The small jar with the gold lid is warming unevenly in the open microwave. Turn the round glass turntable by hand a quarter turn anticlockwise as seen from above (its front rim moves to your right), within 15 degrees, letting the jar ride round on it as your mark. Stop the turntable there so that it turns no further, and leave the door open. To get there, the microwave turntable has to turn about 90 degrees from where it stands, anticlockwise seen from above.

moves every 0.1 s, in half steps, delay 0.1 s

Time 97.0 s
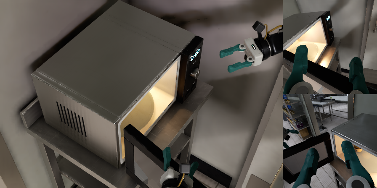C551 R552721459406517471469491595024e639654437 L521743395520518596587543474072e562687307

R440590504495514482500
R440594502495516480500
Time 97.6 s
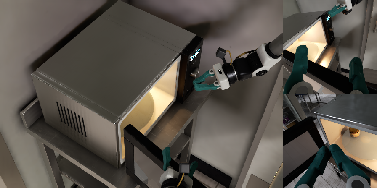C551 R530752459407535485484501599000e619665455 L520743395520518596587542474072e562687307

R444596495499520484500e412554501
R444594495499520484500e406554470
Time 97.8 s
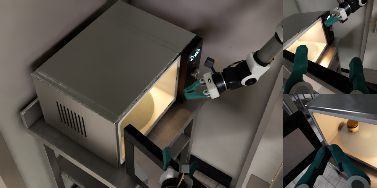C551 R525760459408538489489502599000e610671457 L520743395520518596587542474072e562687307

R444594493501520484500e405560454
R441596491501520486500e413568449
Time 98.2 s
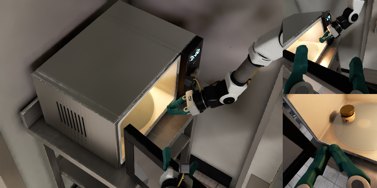C551 R512780457412547501502503600000e592685448 L520743395520518596587542474072e562687307

R442586497503522488500e435582418
R442582497503522488500e447588413
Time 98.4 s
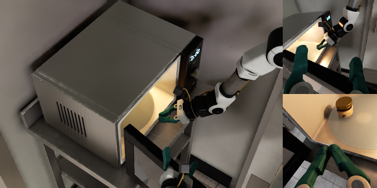C551 R504791457415552508511502599000e585693440 L520743395520518596587542474072e562687307

R440572502503522490500e459592416
R436564506503522490500e471596426
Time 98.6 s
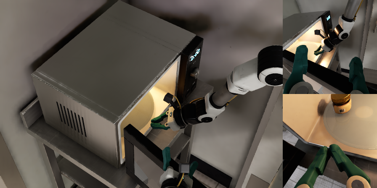C551 R498799457418555515518500598000e581703433 L520743395520518596587542474072e562687307

R440548508503520490500e481592443
R446534509501518490500e492578460
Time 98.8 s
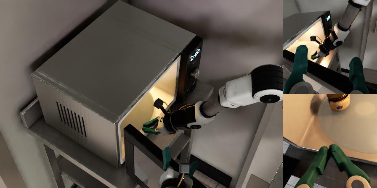C551 R493803458420557519523499597000e578712427 L520743395520518596587542474072e562687307

R462518508502512494500
hold
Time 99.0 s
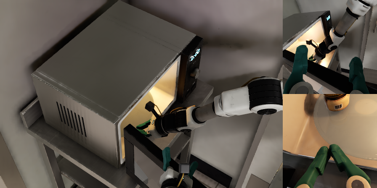C551 R488806459423560523527498596000e578718425 L520743395520518596587542474072e562687307

hold
hold
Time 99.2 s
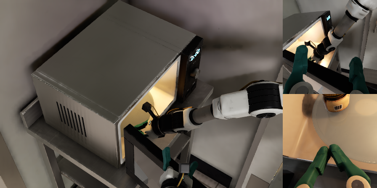C551 R488806459423560524528498596000e578719425 L520743395520518596587542474072e562687307

hold
hold
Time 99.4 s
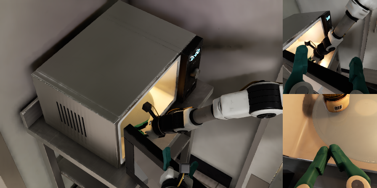C551 R488806459423559524528498596000e578719425 L520743395520518596587542474072e562687307

hold
R502496502
R504496502
R504496502
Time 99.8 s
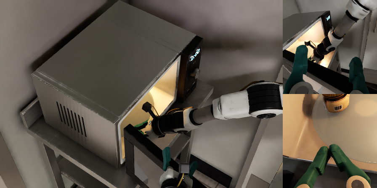C551 R488806459423559524528498596000e578719425 L520743395520518596587542474072e562687307

hold
hold
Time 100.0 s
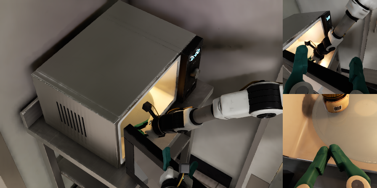C551 R488806459423559524528498596000e578718425 L520743395520518596587542474072e562687307

R483502515
R466508528
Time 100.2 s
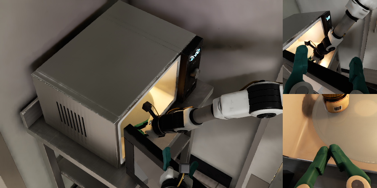C551 R485806461423559524528498596000e578720426 L521743395520518596587542474072e562687307

R458518535
R462524532
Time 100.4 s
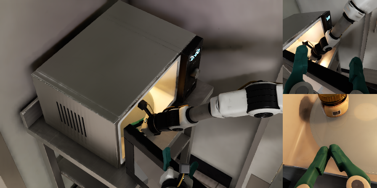C551 R482808464423560524528497596000e578726431 L520743395520518596587542474072e562687307

R475528522
R493524510
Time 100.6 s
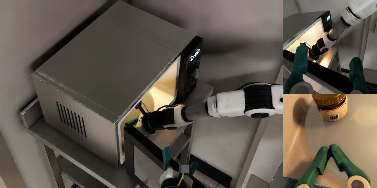C551 R478811466423560524528497596000e579733435 L520743395520518596587542474072e562687307

R502514502
hold
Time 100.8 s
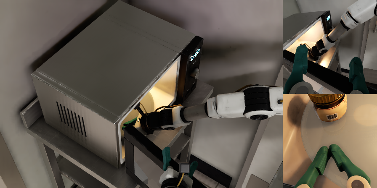C551 R478812467423559524528497596000e580736436 L521743395520518596587542474072e562687307

hold
hold
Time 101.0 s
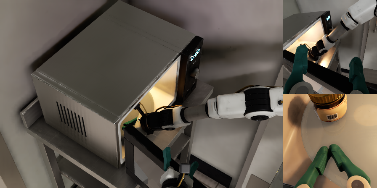C551 R478812467423559524528498596000e580737436 L521743395520518596587542474072e562687307

R516504505500504498500
R531504512500508498500
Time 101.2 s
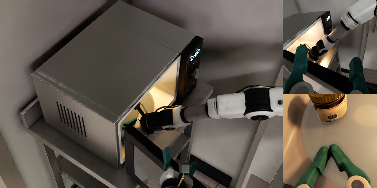C551 R479812467423559524529498596000e579736435 L520743395520518596587542474072e562687307

R547504523500510500500
R556504535500514500500
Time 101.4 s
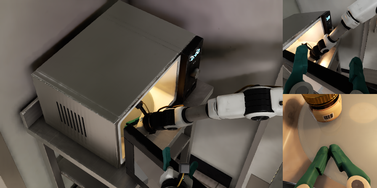C551 R483812469424559527532498595000e578732432 L520743395520518596587542474072e562687307

R559504549500516498500
R556504557500518498500 L504498502
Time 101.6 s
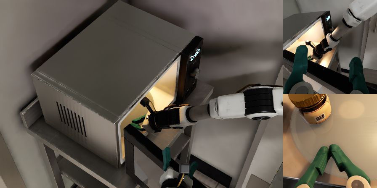C551 R488812473425559531536498593000e578728430 L520743395520518596587542474072e562687307

R548504565500518498500
R538504572500520498500
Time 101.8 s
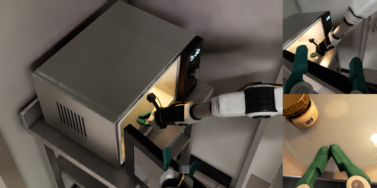C551 R493812478427559535542498591000e578726430 L521743395520518596587542474072e562687307

R529504578502520498500
R519504581502518498500
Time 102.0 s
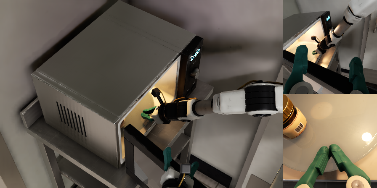C551 R498812488431559541549498587000e578727432 L521743395520518596587543474072e562687307

R507504582500518500500
R499504578500518500500
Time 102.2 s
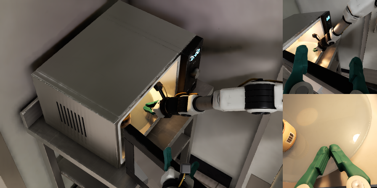C551 R498812496433559545555498584000e579729436 L521743395520518596587543474072e562687307

R492504569500516500500
R487504557500514500500
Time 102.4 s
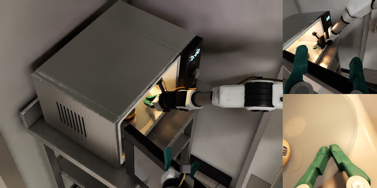C551 R497812503436559548559498581000e580732440 L521743395520518596587543474072e562687307

R488504541500510500500
R491504525500506500500
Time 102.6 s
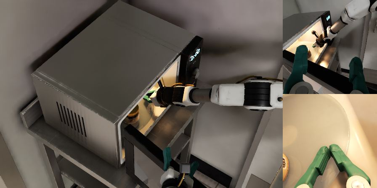C551 R496812506437559550561498579000e581736443 L521743395520518596587543474072e562687307

R497504510
R500504502500502500500
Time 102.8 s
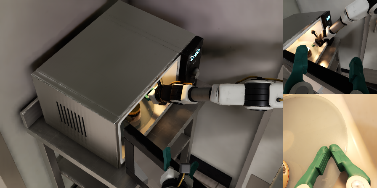C551 R496812508438559551562498578000e581738444 L521743395520518596587543474072e562687307

hold
hold
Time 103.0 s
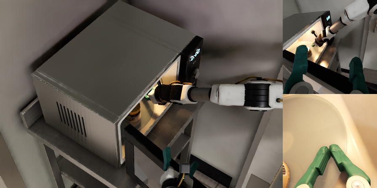C551 R496812508438559551563498578000e581738444 L521743395520518596587542474072e562687307

R502488498
R508472494
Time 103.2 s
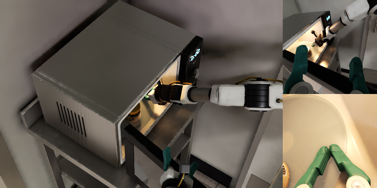C551 R496811508438560551563498578000e581737444 L520743395520518596587542474072e562688307

R529464478
R556470459500500500533
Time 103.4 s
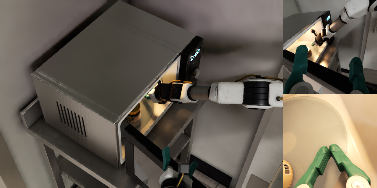C551 R499808505438559551562498578000e579730440 L520743395520518596587542474072e562687307

R575480441496498492500
R582490435489494485540
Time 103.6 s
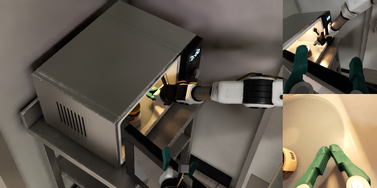C551 R505806500439561551562497578000e578721434 L520743395520518596587542474072e562687307

R584500433485492481540e508410494
R582504435485492479540e512420501
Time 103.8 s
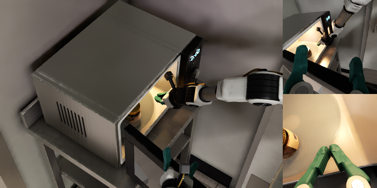C551 R513806494441567546560497580010e579712433 L521743395520518596587542474072e562687307

R582502435483492477540
R580500435483492477538
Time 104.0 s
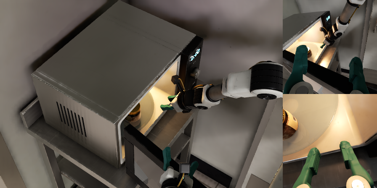C551 R521806487446573541558497582050e580704433 L520743395520518596587542474072e562687307

R571498444485492481500
R556500457489494485500
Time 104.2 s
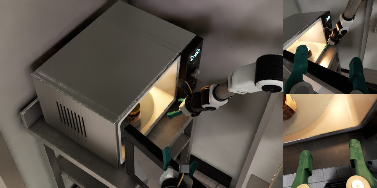C551 R528806481450579535555498583072e582698433 L521743395520518596587542474072e562687307

R533500474493496490500
hold
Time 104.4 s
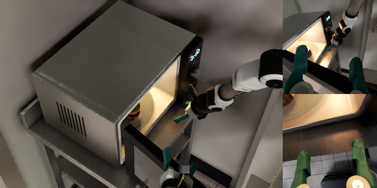C551 R532806478452581533554498584072e583696433 L521743395520518596587542474072e562687307

hold
hold
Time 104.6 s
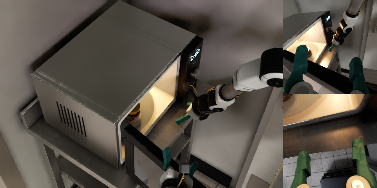C551 R532806478452582532554498584072e583696433 L520743395520518596587542474072e562687307

hold
R504498500
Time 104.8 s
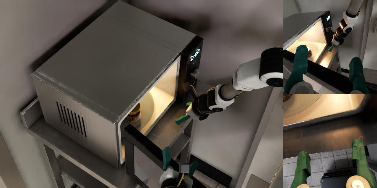C551 R532806478452582532554498584072e583695433 L520743395520518596587542474072e562687307

hold
hold
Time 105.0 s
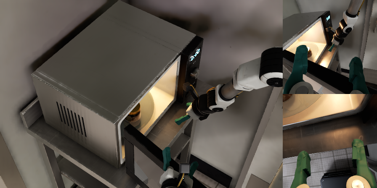C551 R532806478452582532554498584072e583695433 L521743395520518596587542474072e562687307

hold
hold
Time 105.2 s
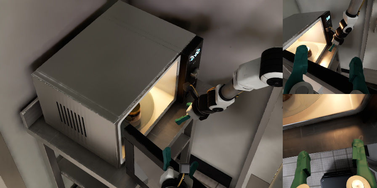C551 R532806478452582532554498584072e583695433 L520743395520518596587542474072e562687307

hold
hold
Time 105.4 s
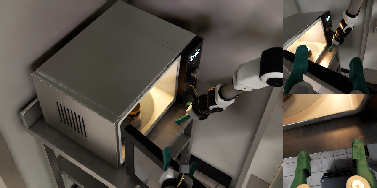C551 R532806478452582532554498584072e583695433 L520743395520518596587542474072e562687307

done
